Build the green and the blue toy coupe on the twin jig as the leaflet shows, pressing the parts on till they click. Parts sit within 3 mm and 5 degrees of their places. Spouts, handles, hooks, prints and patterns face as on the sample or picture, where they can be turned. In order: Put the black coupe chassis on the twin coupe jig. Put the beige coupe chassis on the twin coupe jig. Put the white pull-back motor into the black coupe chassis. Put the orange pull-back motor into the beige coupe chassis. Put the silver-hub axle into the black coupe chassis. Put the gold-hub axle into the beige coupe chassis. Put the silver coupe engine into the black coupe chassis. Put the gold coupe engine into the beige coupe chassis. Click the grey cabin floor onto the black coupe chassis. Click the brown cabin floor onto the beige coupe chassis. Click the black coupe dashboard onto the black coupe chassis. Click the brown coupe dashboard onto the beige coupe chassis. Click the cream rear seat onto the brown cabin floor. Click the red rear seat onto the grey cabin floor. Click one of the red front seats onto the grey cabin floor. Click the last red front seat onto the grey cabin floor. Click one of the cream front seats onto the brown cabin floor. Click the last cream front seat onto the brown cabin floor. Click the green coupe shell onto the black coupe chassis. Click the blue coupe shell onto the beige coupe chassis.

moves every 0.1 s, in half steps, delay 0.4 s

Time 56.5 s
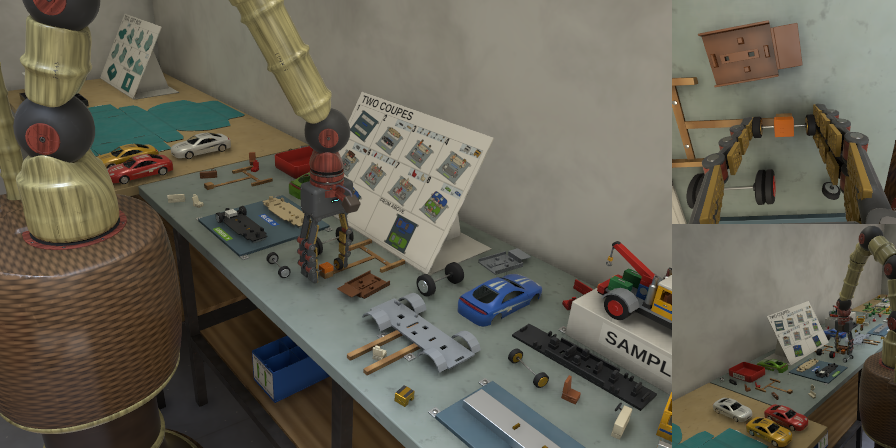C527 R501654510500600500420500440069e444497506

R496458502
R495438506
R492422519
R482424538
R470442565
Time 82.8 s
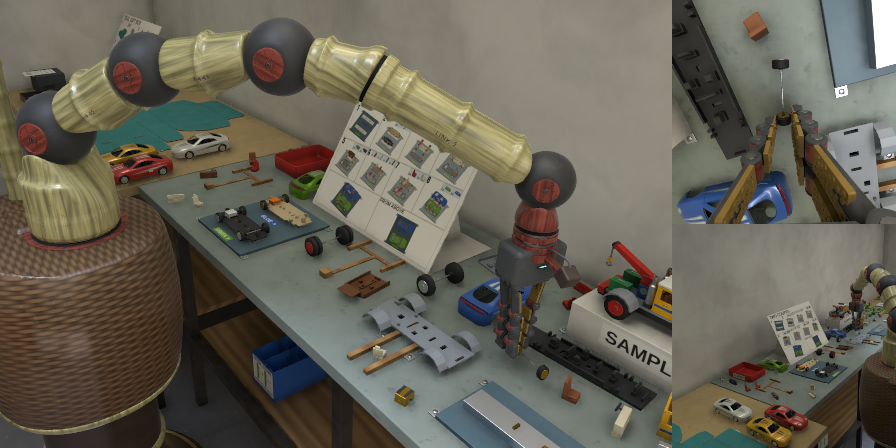C527 R578649445500600499408499460017e482544473

R423484610500526502500
R418494615500532502500
R414496617502538502500
R414496617502540502500
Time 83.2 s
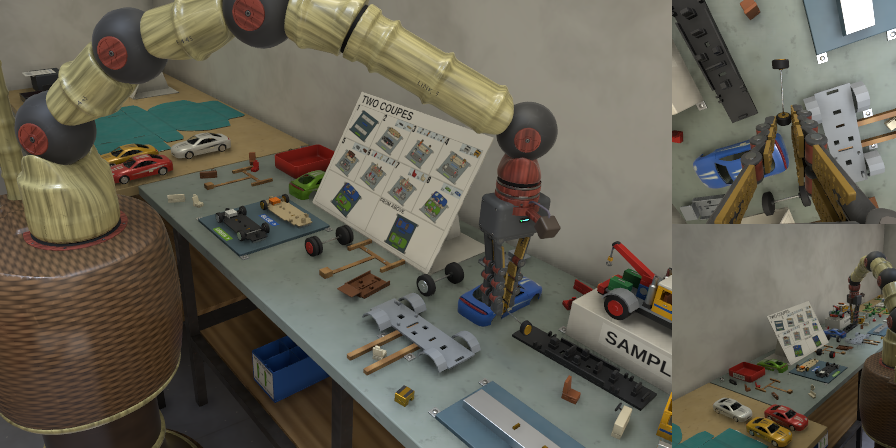C527 R570635456501600499406500467017e476528478

R414496617502544500500
R416496619502546500500
R416496619502546502500
R416496619502546502500
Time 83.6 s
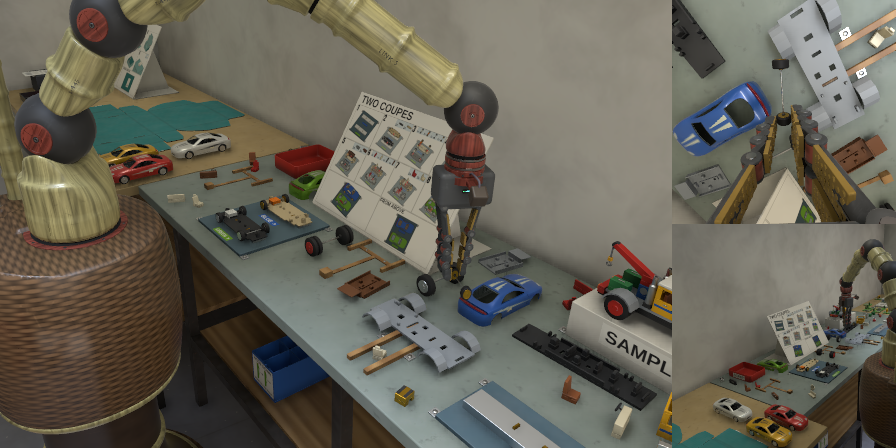C527 R555634479500600499401500489017e465512490

R416498617502546502500
R416496617502546500500
R416496619502546500500
R416496619502546502500
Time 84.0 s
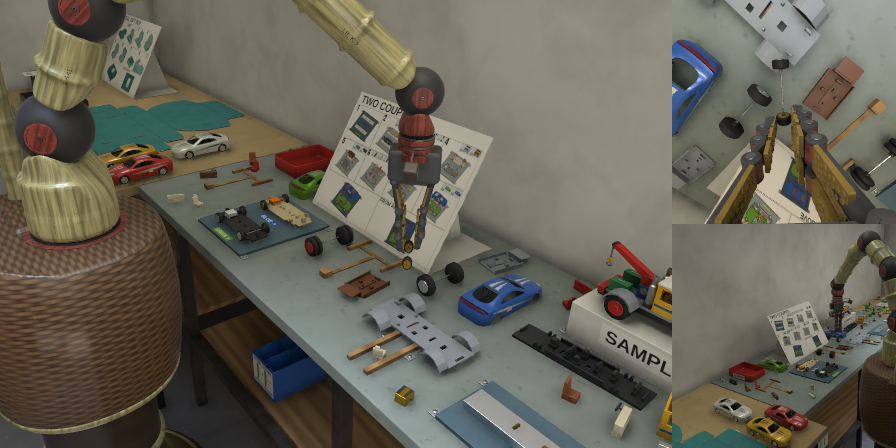C527 R540634500501600499401501516017e455502501

R416498619502544502500
R416498619502542502500
R418498619502540500500
R418500617502534500500
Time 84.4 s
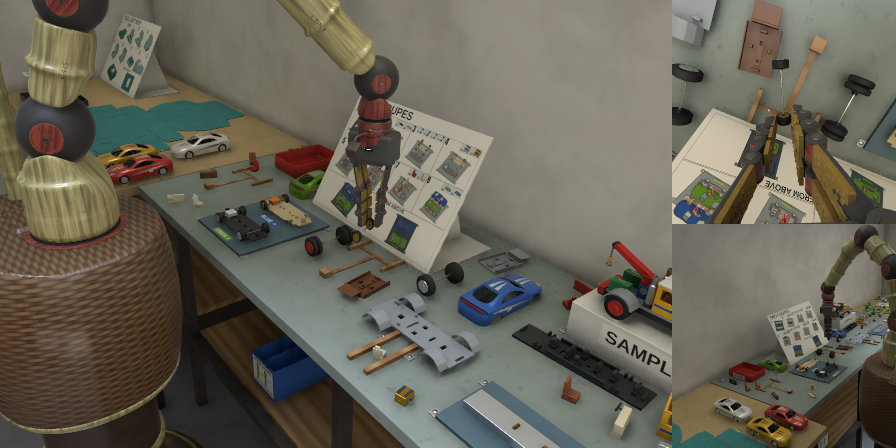C527 R522634527501600499413501550017e444496512

R423514610502528500500
R432530597502520502500
R451546573502514502500
R468552551502508502500
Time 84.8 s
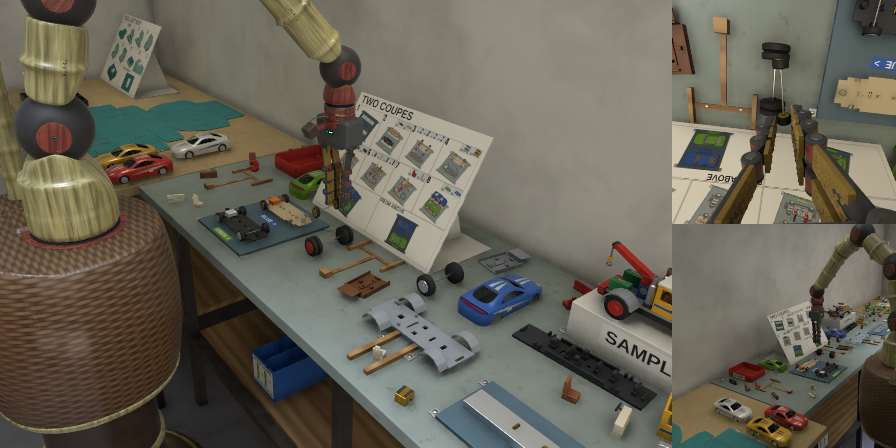C527 R505634551501600499431501573017e435492522

R483540526502504500500
R493524509
R500506500
hold
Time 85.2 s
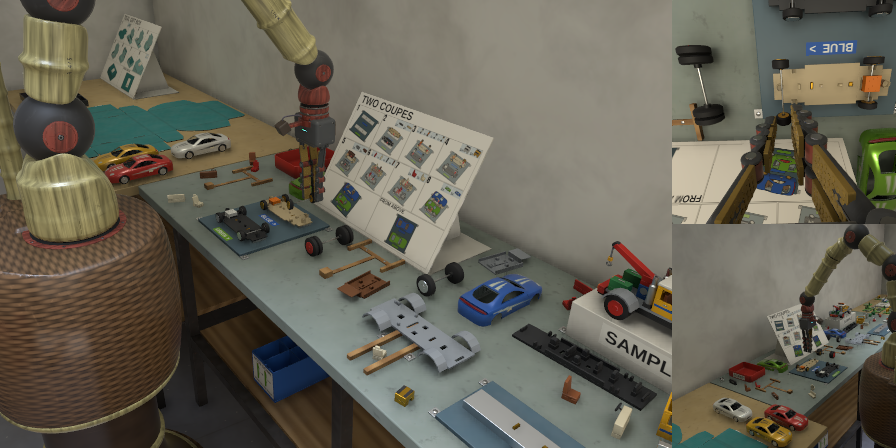C527 R493641569500600499441501581017e432494531

hold
hold
hold
hold
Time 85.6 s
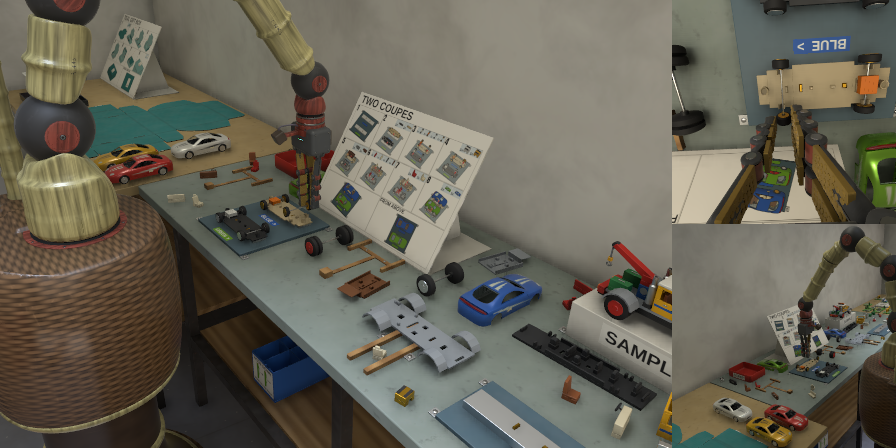C527 R492646571500600500442500582017e434497534

hold
hold
hold
R500498496
R503498494
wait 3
R498500500497500506500
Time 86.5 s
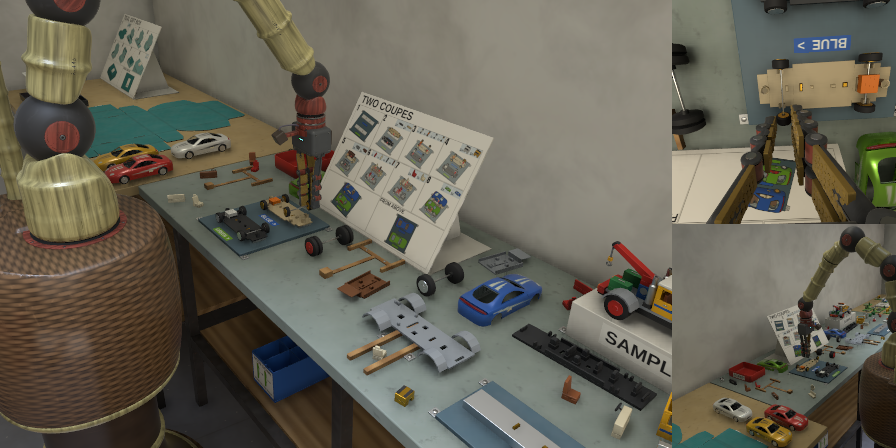C527 R492646571500600500442500581017e434497535

R498502500493500509500
R500506500493498511500
R500506500493498509500
R498508498
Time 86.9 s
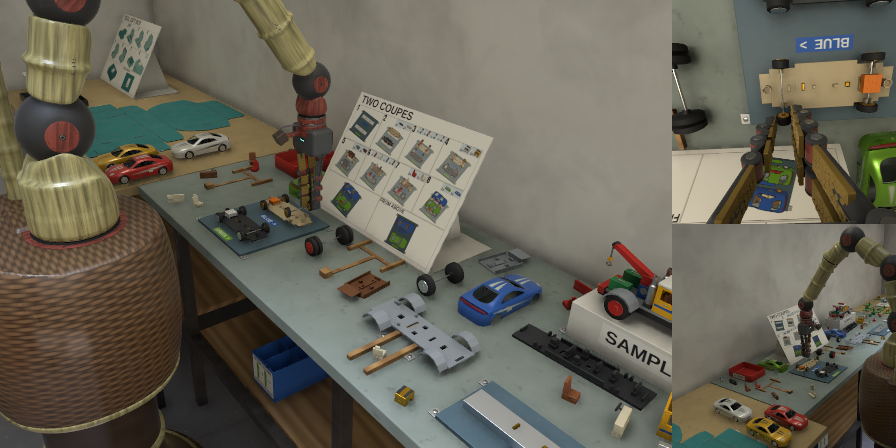C527 R492646571500600500442500581017e434497534

R498510498
R498512498500500500500
R500512498
R500508498
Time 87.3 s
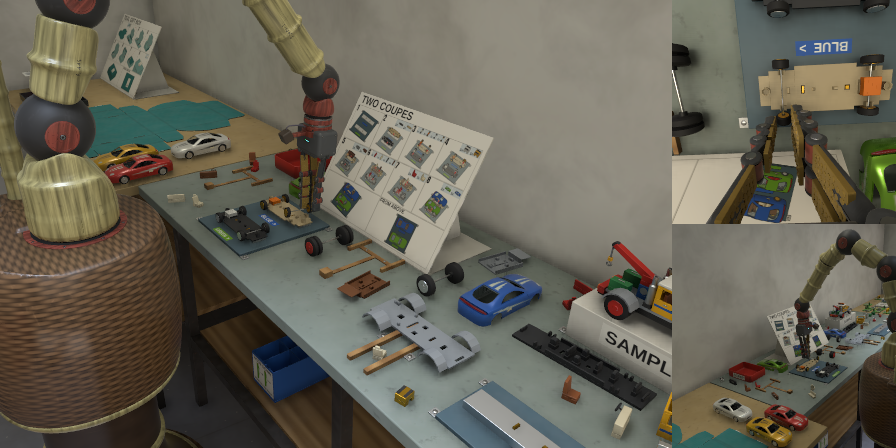C527 R492648571493600494441500581017e438500537

R498506498
hold
R496500496
R496498496502500498500
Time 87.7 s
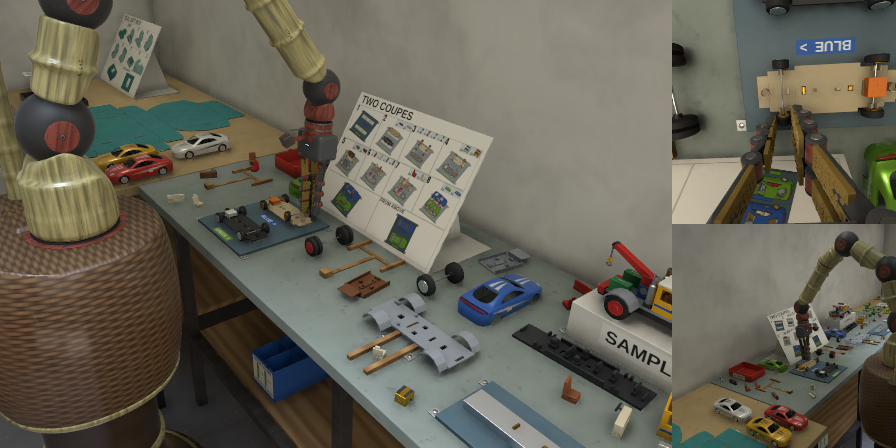C527 R492651571493600494441500581017e439501538

R496498496504500496500
R496496496507500493500
R496496496507500491500
R498498496505500491500
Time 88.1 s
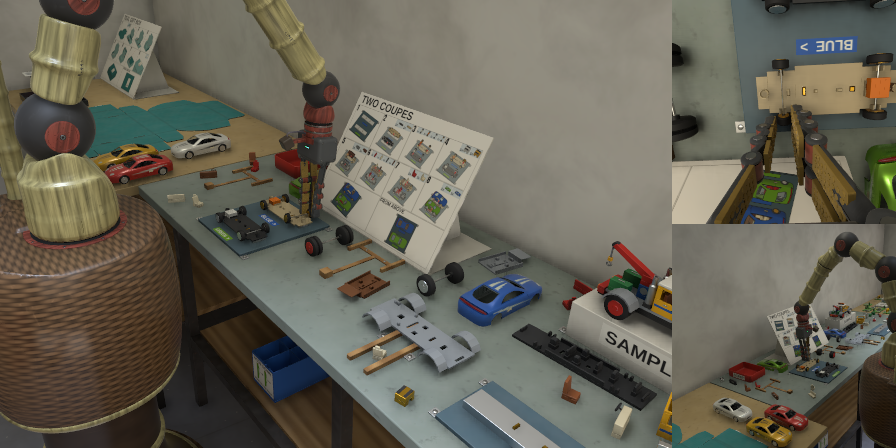C527 R492652571493600494441500581017e440502538

R498498498503500494500
hold
hold
hold
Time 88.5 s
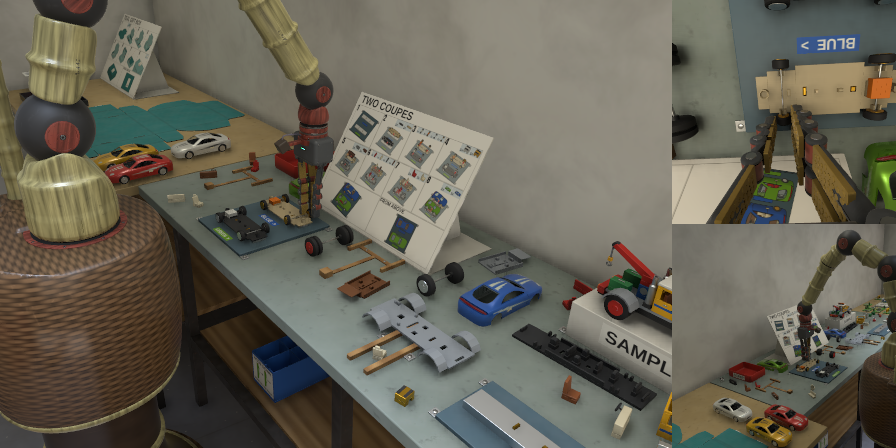C527 R492652571499600499441500581017e438500537

R498496498502500500514
hold
hold
hold
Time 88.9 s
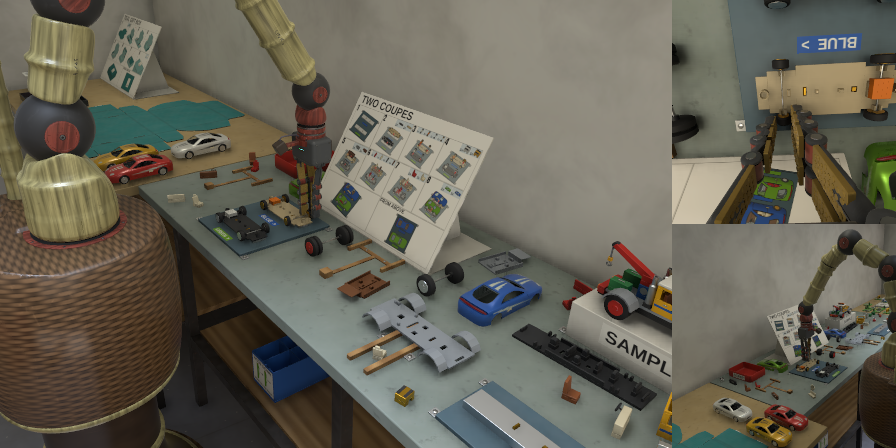C527 R492652571500600500441500581017e437500536

hold
R500498498
R500498498
hold
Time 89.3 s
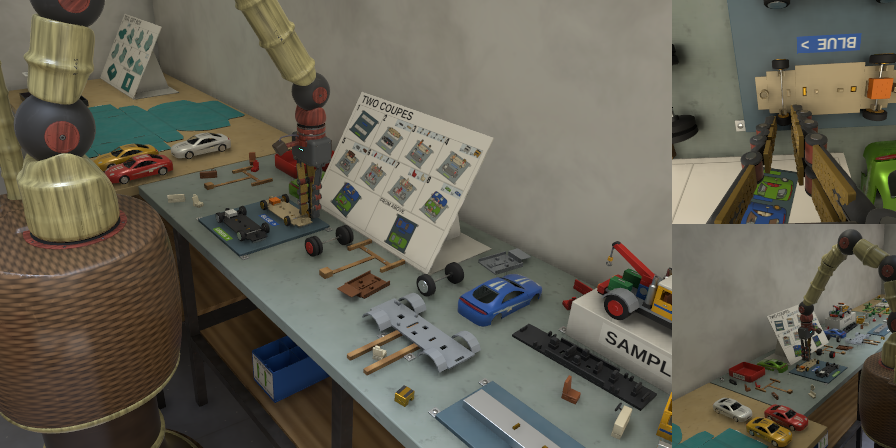C527 R492652571500600500441500581017e437500536

R500494498
R500488500
R498468500
R498444502
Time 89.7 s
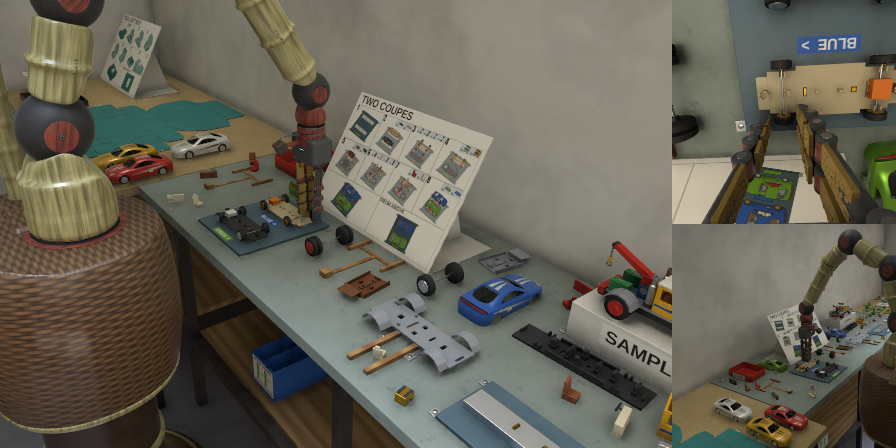C527 R492652570500600500441500581031e437500536

R498428514
R496430532500502500500
R495448560500504500500
R492472588500506500500
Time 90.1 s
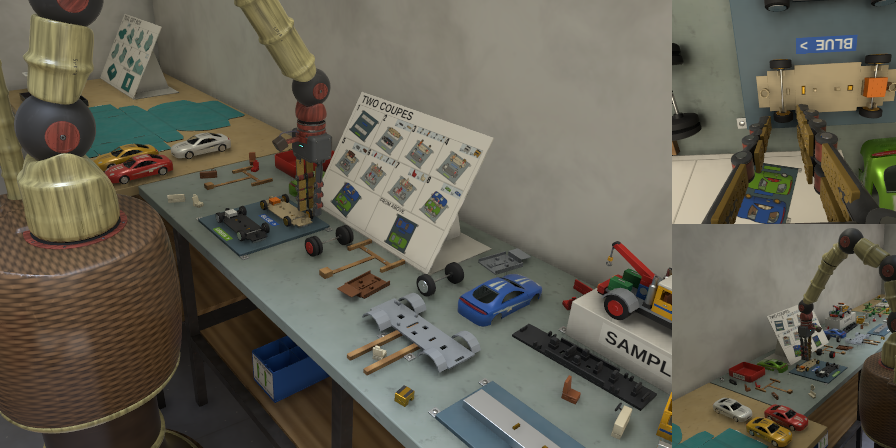C527 R492648571500600500441500581031e436498535

R487490613500510500500
R487496629502512498500
R484496635502516498500
R484496635504518498500
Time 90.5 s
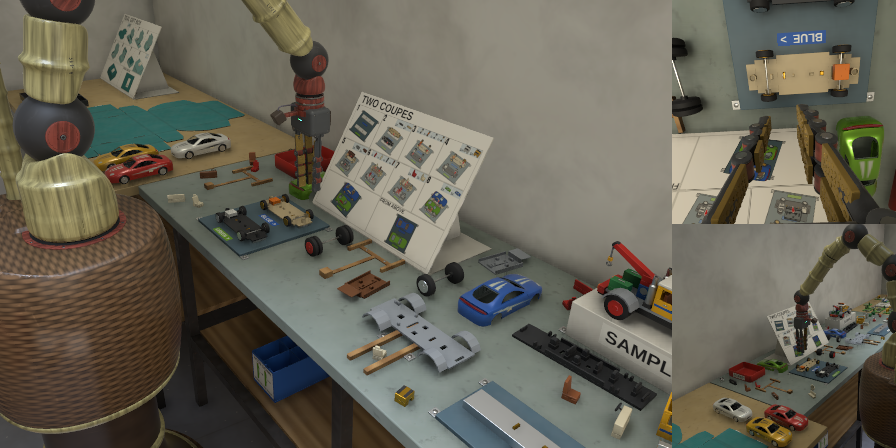C527 R491636579501600500443500582031e430493534

R486496635504520496500
R488498636504522496500
R486496635504524496500
R486498635504524496500
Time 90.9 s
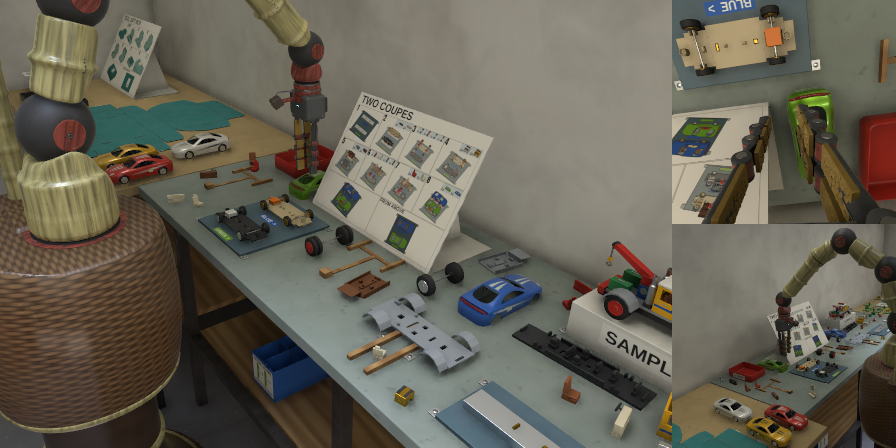C527 R489636605502600500451501587031e430498547

R486496635504524496500
R486496637504522496500
R486496637504520496500
R486498635504516496500
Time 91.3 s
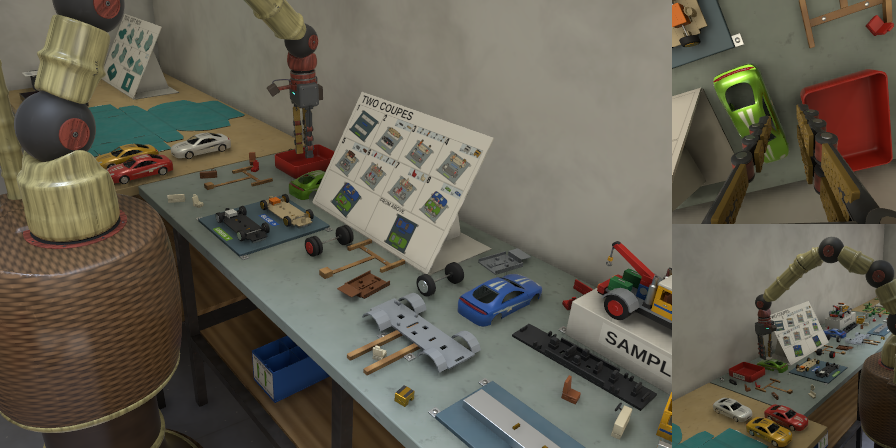C527 R486636633504600501465501594031e430506561

R489500630502514496500
R490502624502510496500
R490512604502508498500
R491526577504506498500
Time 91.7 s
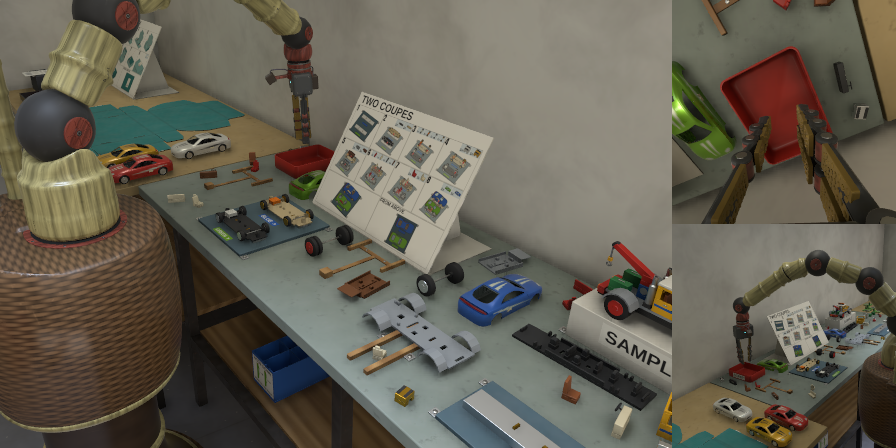C527 R484636661506600501479500598031e429518577

R495532546
R499524522
R502512504
R500502498
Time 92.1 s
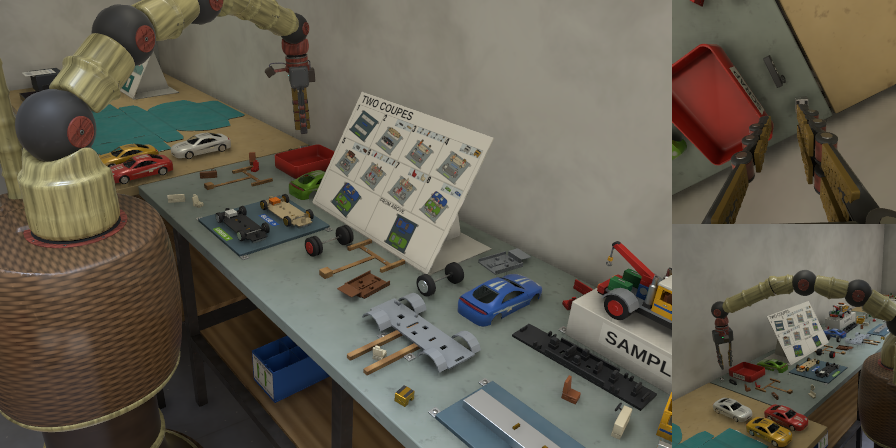C527 R481638685508600501486500599031e429537592

hold
hold
hold
hold
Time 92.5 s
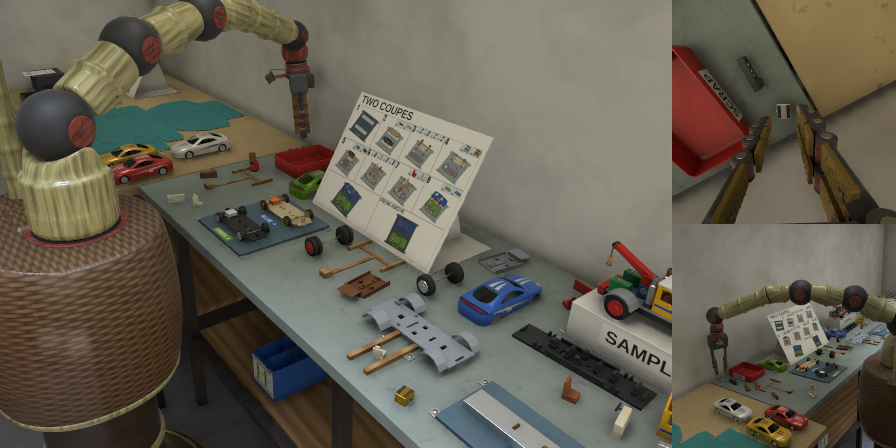C527 R481643690509600502487499599031e429547597

R499496494
hold
hold
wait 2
R498504496
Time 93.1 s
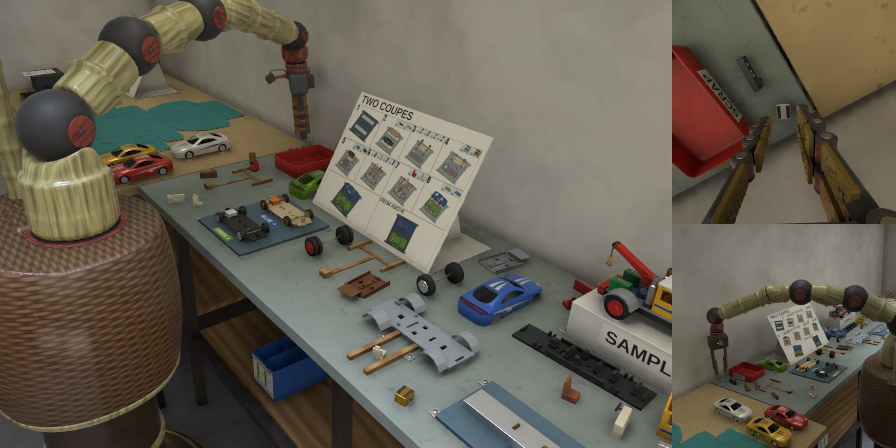C527 R481644690509600502487499599031e429547597

R498514496
R498524496500498500500
R498528498
R498526498502498498500
R500522496
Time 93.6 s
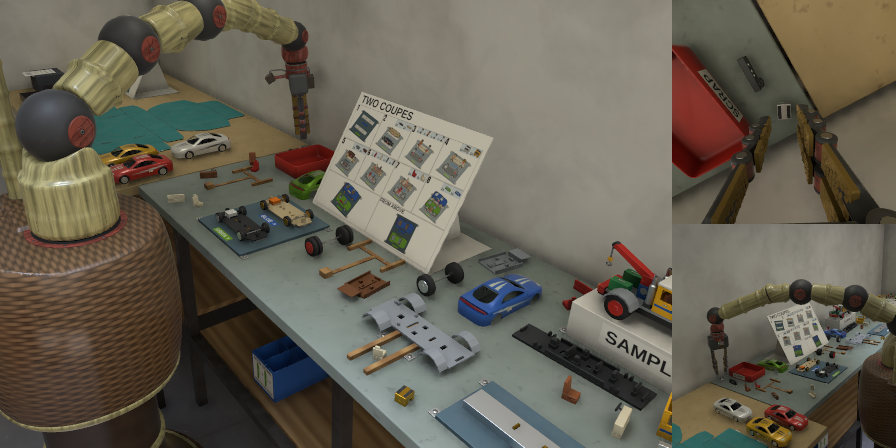C527 R481644690509600502487499599031e429547596

R500516496
R500512496
R500510498
R500506496
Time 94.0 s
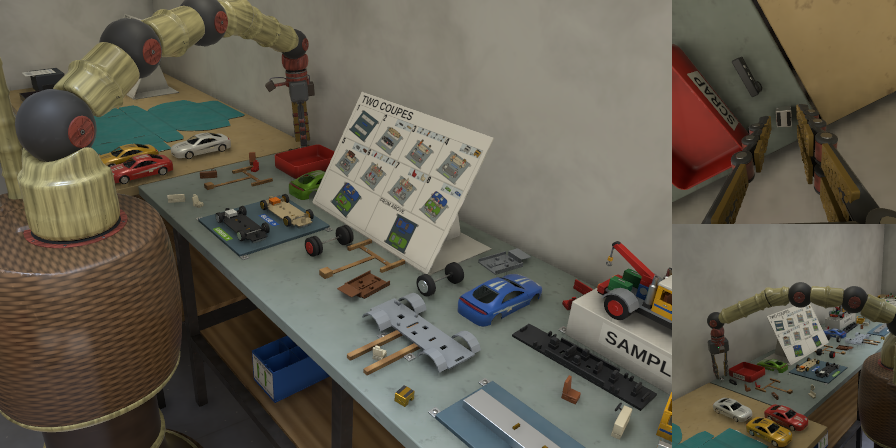C527 R481650690509600502486499599031e430550597

hold
R498496496
hold
hold
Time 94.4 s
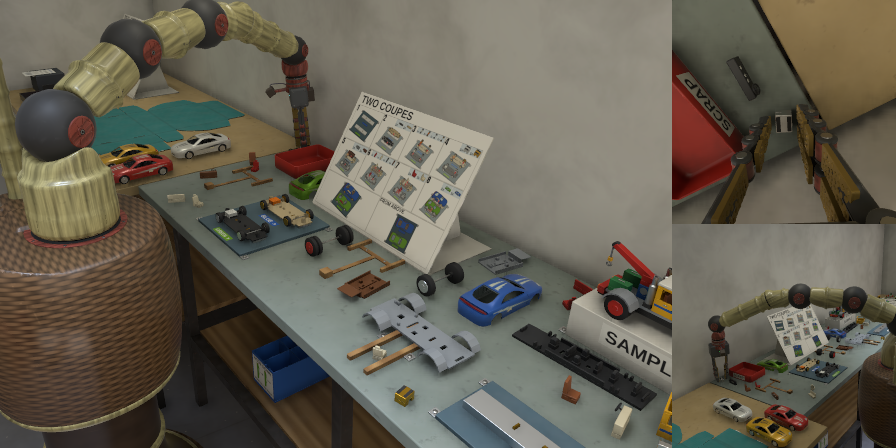C527 R481654690509600503486498599031e430552598

hold
R498496496500500500469
hold
hold
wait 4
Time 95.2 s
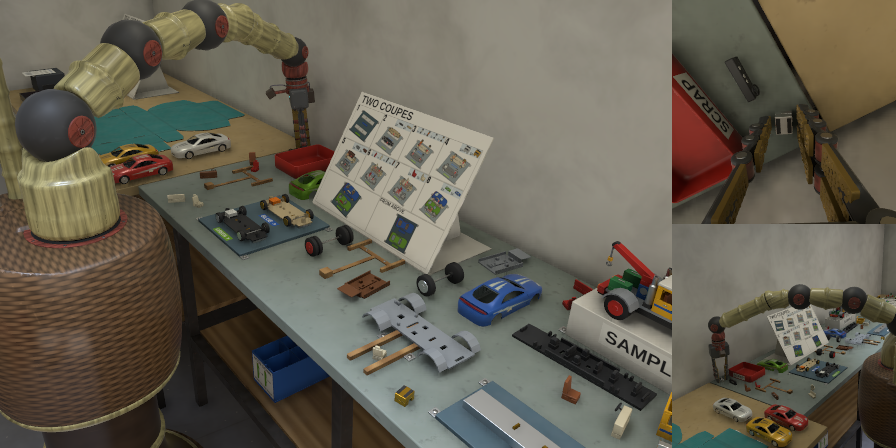C527 R481654690509600503486498599031e430552598

hold
hold
hold
hold
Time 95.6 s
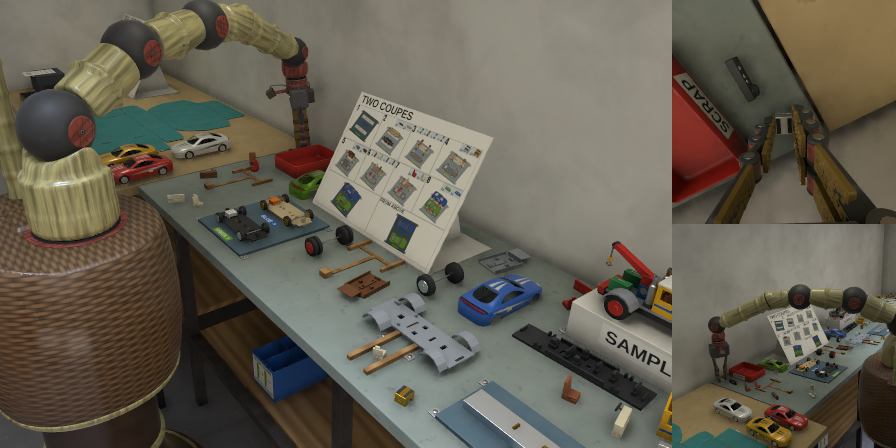C527 R481654690509600503486498599020e430552598

hold
hold
hold
R498494496
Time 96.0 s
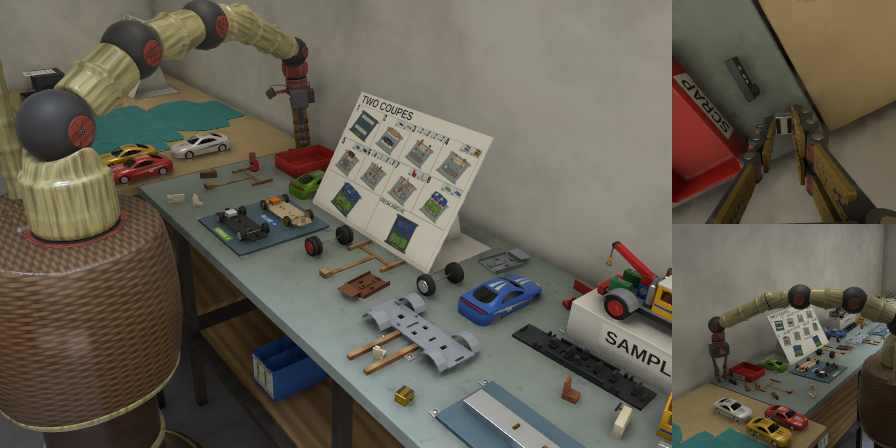C527 R481654690509600503486498599019e430552598

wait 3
R498488496
R498478496
R499454494500498500500
R497434488
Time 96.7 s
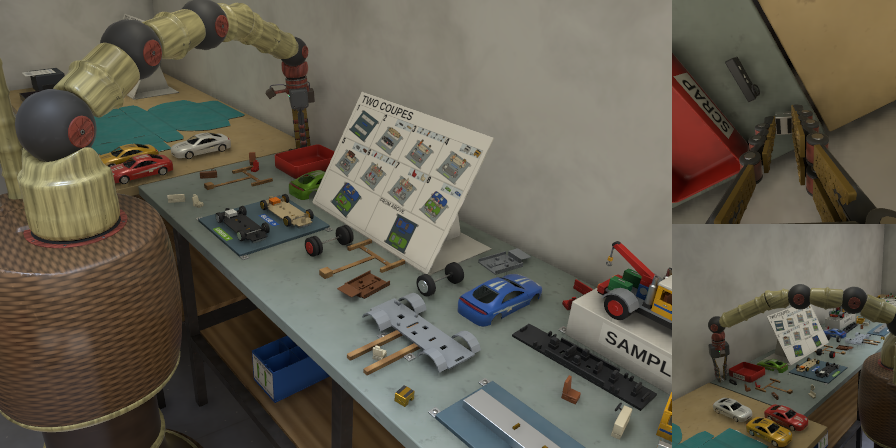C527 R481654690509600503486498599019e430552598

R497416473500492500500
R494418451500486500500
R489438422500476500500
R486462398500466502500
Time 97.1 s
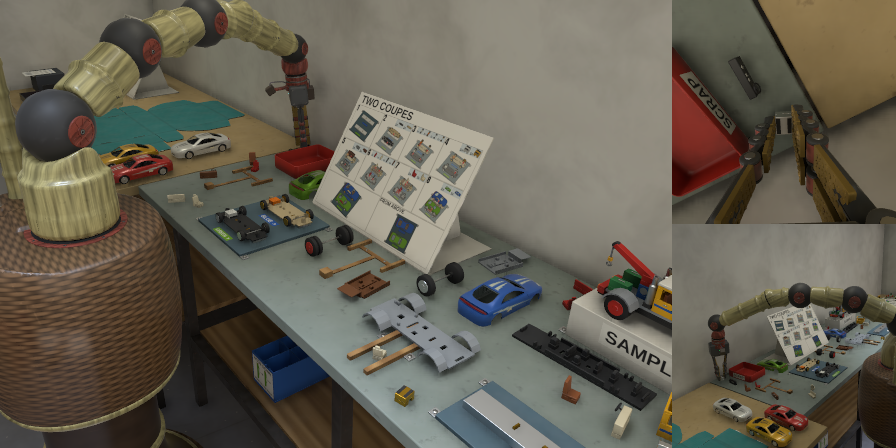C527 R481651690509600503485499599019e430550597

R482482377498456502500
R481490367498448500500
R480496359498442500500
R480496359498440502500
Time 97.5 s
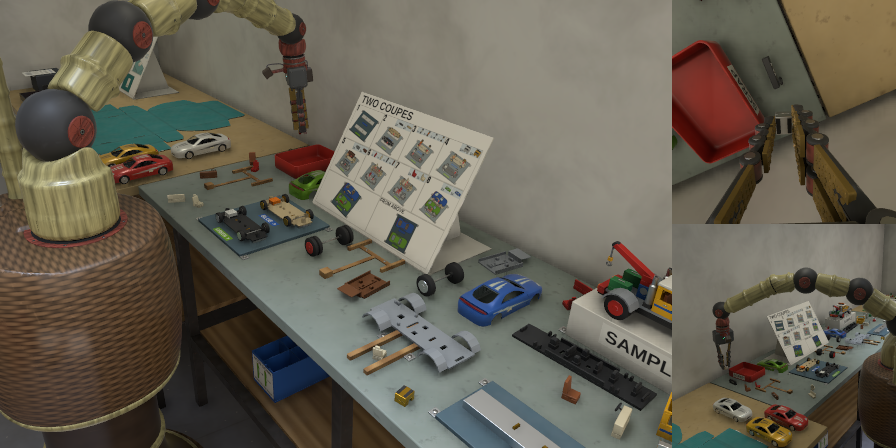C527 R480636682510599504476498597019e427532589

R482496359498440502500
R482496361498440500500
R480498361498440500500
R480496359498440500500
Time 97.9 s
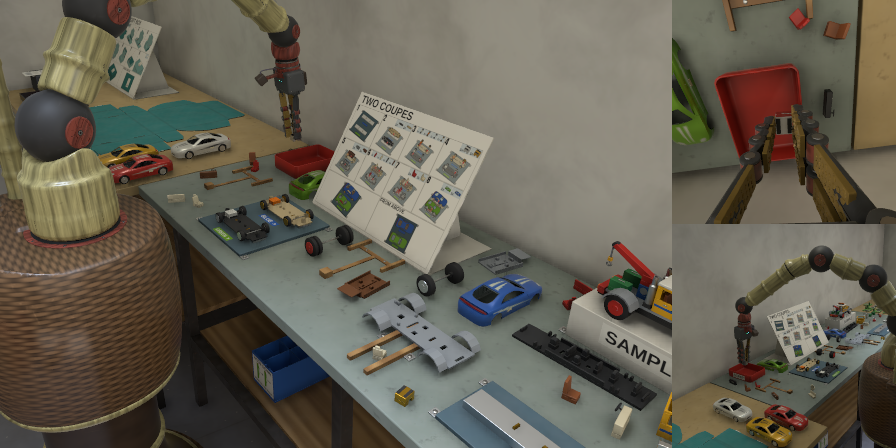C527 R476634657508599507444498583019e424511573

R480496359498440502500
R480496361498438502500
R482498361498438500500
R480498361498438500500
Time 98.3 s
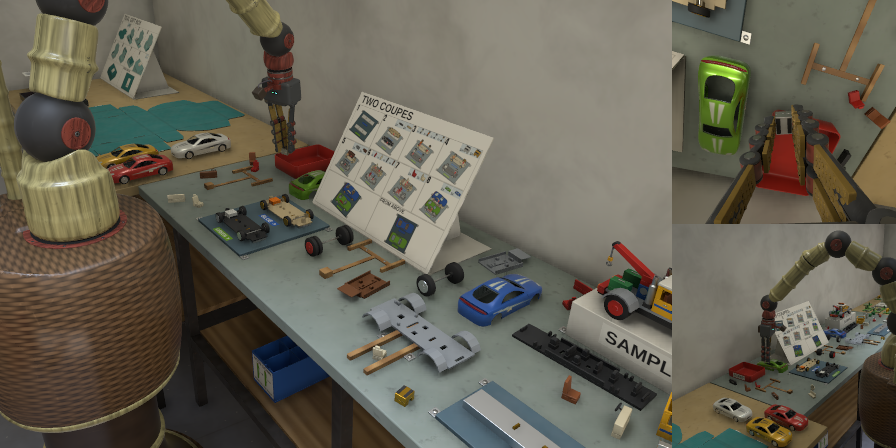C527 R472634629505599510415499553019e421499555

R482496361498440500500
R482496361498440500500
R482498359498442500500
R482500361498444500500
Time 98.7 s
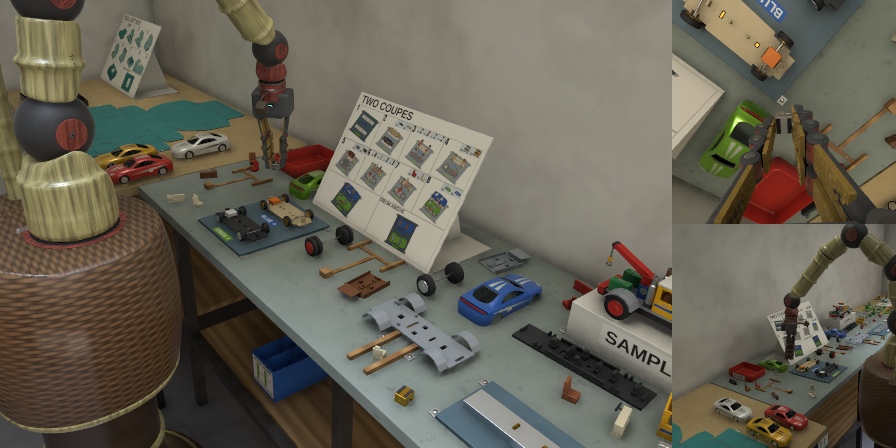C527 R468634601500599510401499513019e417491539

R483510371498450500500
R485524388496458500500
R490538414496470500500
R495546441498482500500
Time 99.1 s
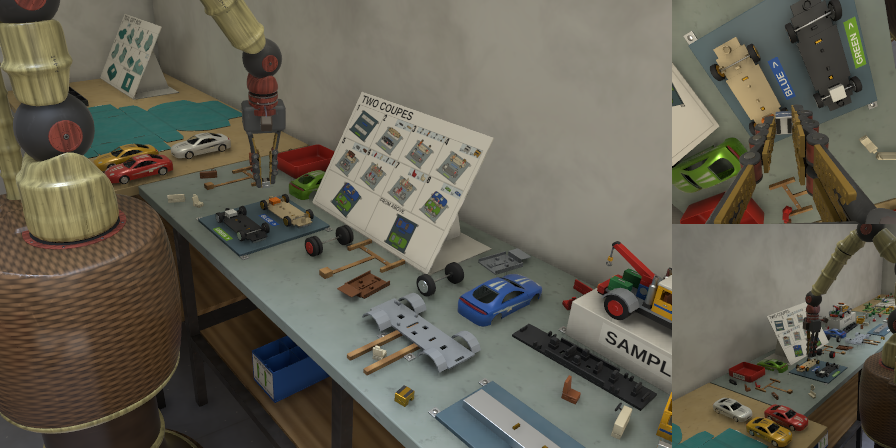C527 R465634577497599510403500477019e412486525

R498540468498490500500
R500524486
R500508496
hold
